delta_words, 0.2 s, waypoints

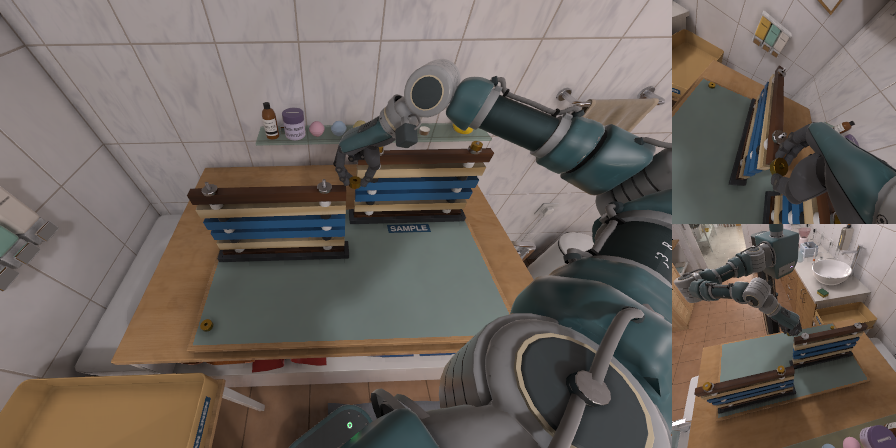R 42 356 426, 0 100 1, -95 -1 32, 19, tips 16 30 124, 24 64 125, 6 63 125, -11 43 56, -22 42 51. Base. Head -32 50. Camera 1516, 0 76 65, 100 0 0

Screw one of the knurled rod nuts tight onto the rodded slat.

R left 43 up 29 away 14 tipaway 0 close 15t500513496i499492498m500494498r500500500l501500500
